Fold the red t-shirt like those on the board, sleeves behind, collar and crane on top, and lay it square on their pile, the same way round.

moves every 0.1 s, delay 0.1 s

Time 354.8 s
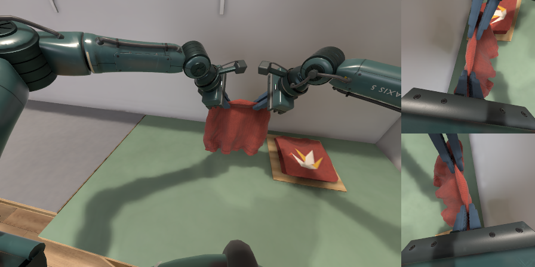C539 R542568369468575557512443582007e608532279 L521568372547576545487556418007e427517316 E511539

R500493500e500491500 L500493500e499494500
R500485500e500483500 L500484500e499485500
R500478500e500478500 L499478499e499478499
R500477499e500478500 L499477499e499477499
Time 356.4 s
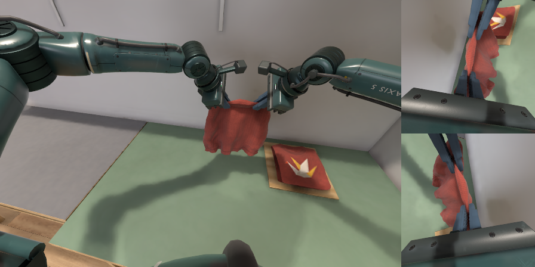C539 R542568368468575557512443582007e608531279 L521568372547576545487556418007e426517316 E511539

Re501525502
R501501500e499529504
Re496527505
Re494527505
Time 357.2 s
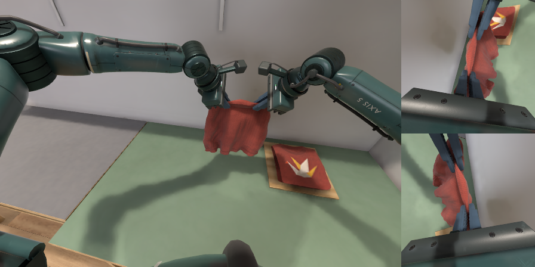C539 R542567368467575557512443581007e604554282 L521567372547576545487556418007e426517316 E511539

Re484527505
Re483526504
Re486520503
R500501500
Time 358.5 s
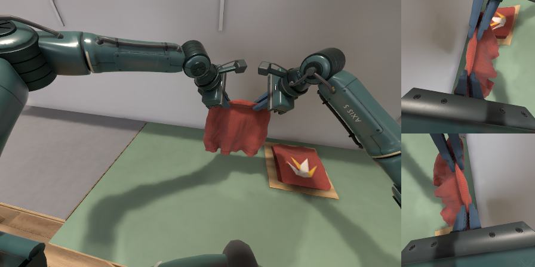C539 R542568368468576557512443582007e597565283 L521567372547576545487556418007e427517316 E511539

B500484495
B501480493
B501475492
B501471491
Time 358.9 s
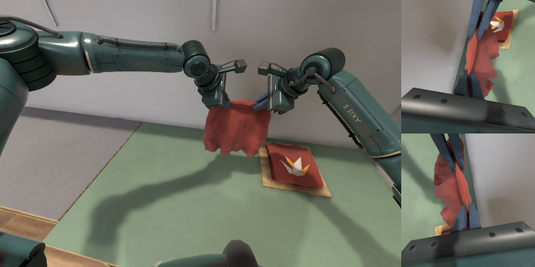C539 R542568368468576557512443582007e599565283 L521567372547576545487556418007e428517316 E511539

B501468490
B502466489
B502465489
B501465489
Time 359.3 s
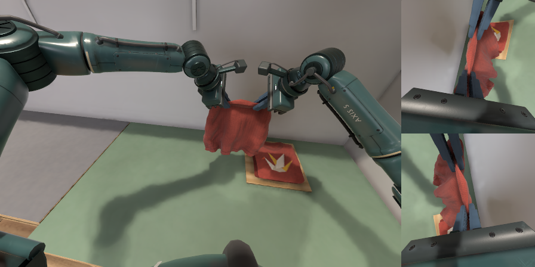C539 R542568368468576557512443582007e599565283 L521567372547576545487556418007e429517316 E511539

B501466489
B501468490
B501470491
B501474492
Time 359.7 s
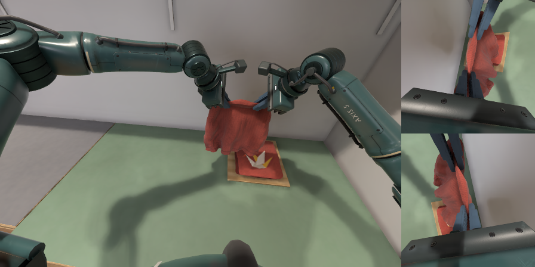C539 R542568368468576557512443582007e598565283 L521567372547576545487556418007e428517316 E511539

B501479493
B501484495
B500490497
R500500500500501500500 B500496498
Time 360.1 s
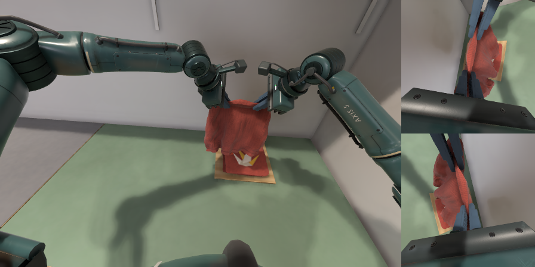C539 R542568368468575557512443582007e597565283 L521567372547576545487556418007e427517316 E511539

hold
hold
hold
hold
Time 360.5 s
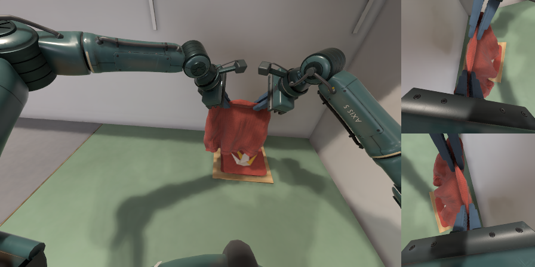C539 R542568368468576557512444582007e597565283 L521567372547576545487556418007e427517316 E511539

hold
hold
hold
hold
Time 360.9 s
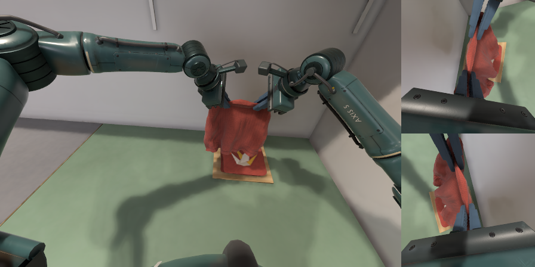C539 R542568368468576557512444582007e597565283 L521567372547576545487556418007e426517316 E511539

hold
hold
hold
R500500500
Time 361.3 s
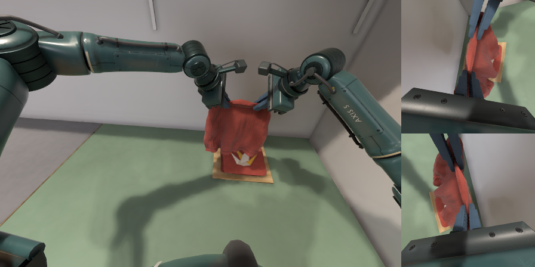C539 R542568368468576557512444582007e597565283 L521567372547576545487556418007e426517316 E511539

hold
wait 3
R502500504502500500500 L502500504502500500500
R504499508504500499500 L504499508504500500500
R506499511505500499500 L505499510505500499500
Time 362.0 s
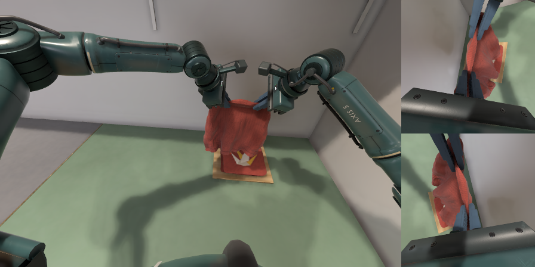C539 R543568370468574559512441580007e597565283 L522567374547575547487558420007e427517317 E511539

R507499512506500499500 L506499511506499499500
R507500514507500499500 L506500512507499499500
R508500515507500499500 L507500514507500499500
R508499516507500499500 L507500515507499499500
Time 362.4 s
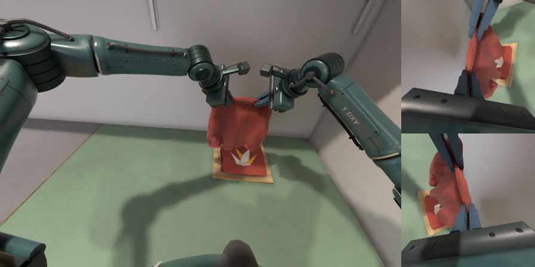C539 R546567376469569566511434574007e597566283 L524567379548569554489566426007e430518317 E511539

R508499517508500499500 L508500516508499499500
R508500517509500499500 L508499517509499499500e511501502
R509500518509500498500 L508499517509499499500e511502502
R509500519509500498500 L508499518509500499500e510504502
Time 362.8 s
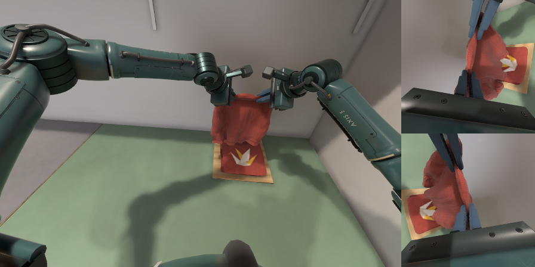C539 R549567384470561574509425566007e597567283 L528567386548561563491575434007e435519319 E511539

R509500519509500499500 L508500519509499499500
R509500519509500499500 L508500519510499499500
R509500519510500498500 L508500519510499499500
R508501520510500498500 L508500519509499499500
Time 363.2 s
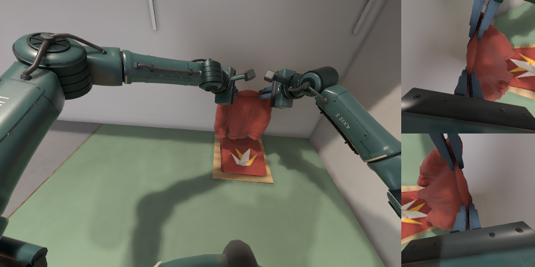C539 R553567392470551581508417555007e596568283 L532567395548551571492583445007e440523320 E511539

R508501520510500499500 L508500520510499498500
R508501520510500499500 L507501520510500498500
R508501519509500498500 L507501519510500499500
R507502518509500498500 L507501519510499499500
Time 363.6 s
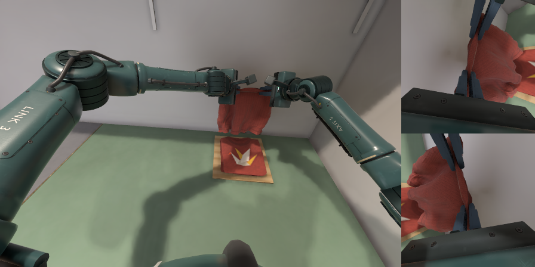C539 R556568401471539587506410543007e593569284 L535568403548540578494590458007e446530321 E511539

R507502518510500499500 L506501519509499498500
R506502517509500499500 L505501518509499498500
R505502517509500498500 L505501517509499499500
R504501516508500498500 L504501516509499499500
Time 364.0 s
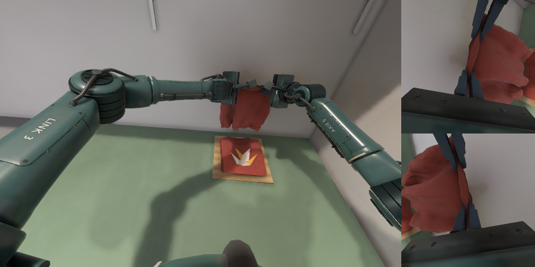C539 R559568409471527592504405530007e590569286 L537568411548528583496595470007e451538322 E511539

R504502515508500499500 L504501515509499499500
R503501514508499499500 L503501514508499499500
R503502513507500499500 L504501513507500499500
R503502511507500499500 L502500512507499499500
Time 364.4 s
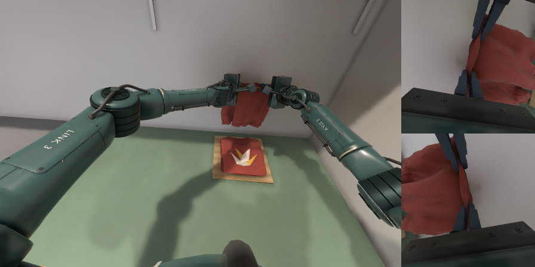C539 R560569415471518594502402519007e585568289 L539569418547518586498598481007e457546321 E511539

R502502510506500499500 L502501510507499499500
R502502510505500499500 L502501509506500499500
R501502508505500499500 L501501508505500499500
R500502504 L500501504
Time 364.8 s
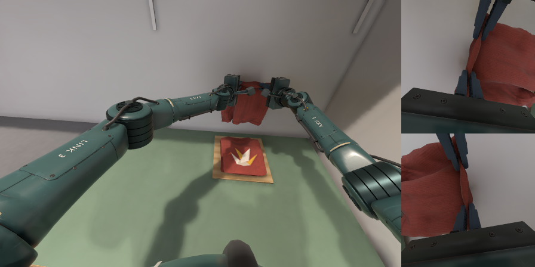C539 R561570420471510595502401511007e578568292 L539570422547510588499599489007e463552319 E511539

hold
L500499500
hold
hold
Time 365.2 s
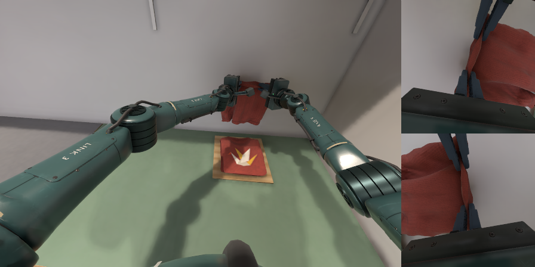C539 R561570420471509595501401510007e577568292 L540570422547509588499599490007e464553319 E511539

hold
hold
hold
hold
hold
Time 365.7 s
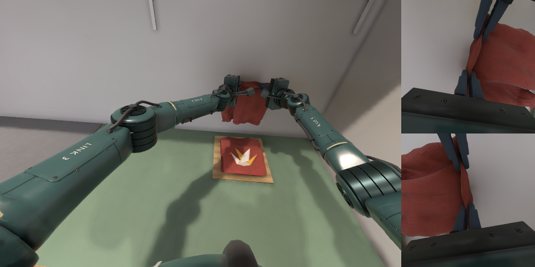C539 R561570420471509595501401510007e577568292 L539570422547509588499599490007e464553319 E511539

hold
hold
hold
hold
hold
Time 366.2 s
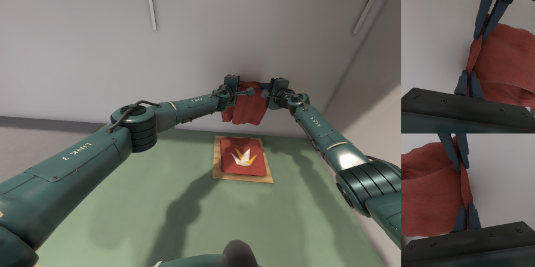C539 R561570420471509595501401510007e577568292 L539570422547509588499599490007e464553319 E511539

hold
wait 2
R500504500e500504500 L500504500e500500501
R500511500e500512500 L500511500e500508501
R501519500e500519500 L500518500e500518500
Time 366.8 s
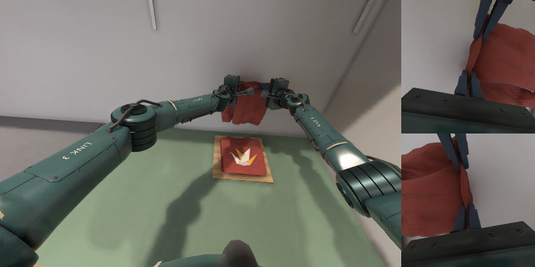C539 R561570420471509595501401510007e577568292 L539570422547509588499600490007e464552319 E511539

R500524500e498522500 L500524500e501524499
R500525500e497522500 L500524500e501524499
R500522500e498521500 L500522500e501522500
R500520500e500520500 L499520500e500520500
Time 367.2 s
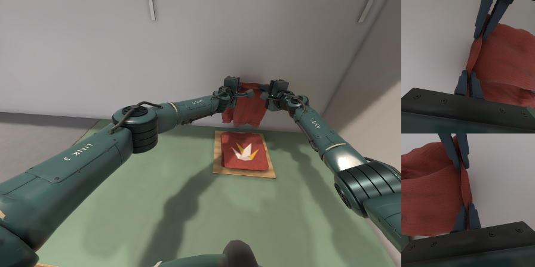C539 R561572420471509595501401510007e576568292 L540572422547509588499599490007e464553318 E511539

R500519500e500520500 L499519500e499520500
R500519500e500520500 L500519500e500520500
R500516500e502519500 L500516500e499517501
R500508500e503513500 L500508500e498510501
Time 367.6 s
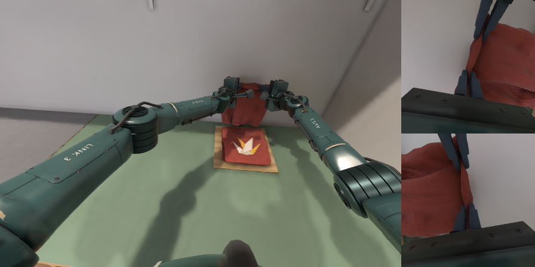C539 R561572420471510595501401510007e576568292 L540571422547509588499599490007e464553318 E511539

hold
hold
hold
hold
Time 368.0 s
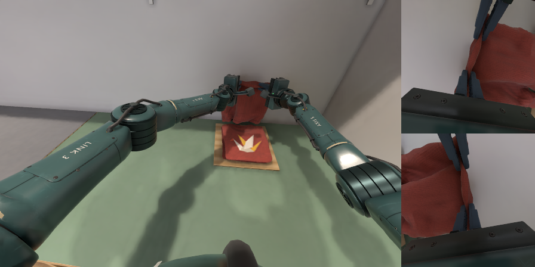C539 R561570420471509595501401510007e577568292 L539570422547509588499599490007e464552319 E511539

hold
hold
hold
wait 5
R500503500 L499503499500499500500
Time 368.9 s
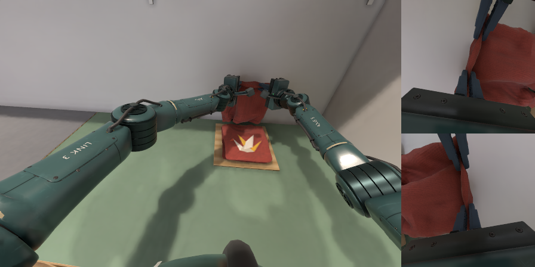C539 R561570420471509595501401510007e577568292 L539570422547509588499599490007e464552319 E511539

R500506499499500500500 L499506498499499500500
R500507496498500500500 L499508496498500500500
R500507492497500500500 L499508492497500501500
R499507488496500500500 L498507488496500501500
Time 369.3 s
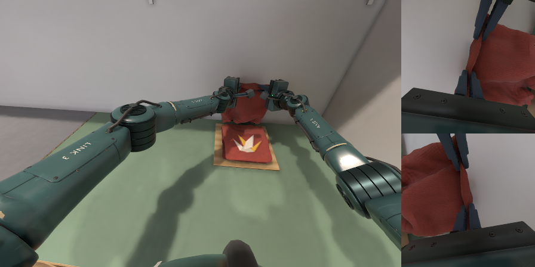C539 R561573419471512595501401512007e580569291 L539573421546512588499599488007e462552319 E511539

R499506485496500501500 L498506486495500500500
R498507483496500501500 L498508483495500500500
R498510481495500501500 L498510481496500501500
R498512480495500501500 L497512480496500501500
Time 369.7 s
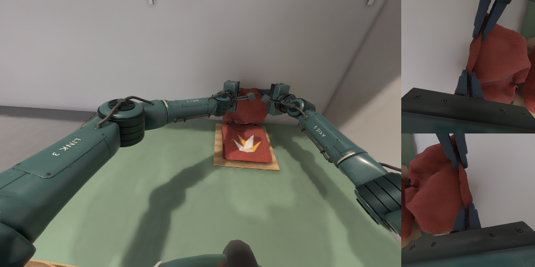C539 R560576412471518594502402519007e589573285 L539576414546518587498598480007e454550321 E511539

R498514479496500500500 L497513479495500500500
R498516478496500500500 L498516478495500500500
R498516479496500501500 L498516479496500501500
R499510488 L498510487
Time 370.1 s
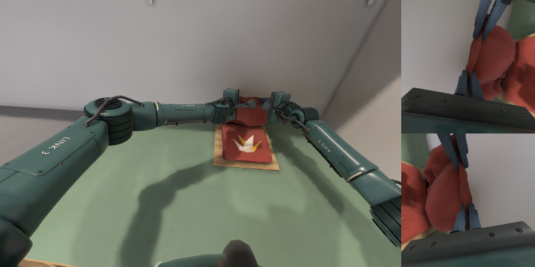C539 R559583403471524593502403526007e594580278 L538583405546525585498596474007e448551321 E511539

R500503496499500500500
L500501500
hold
hold
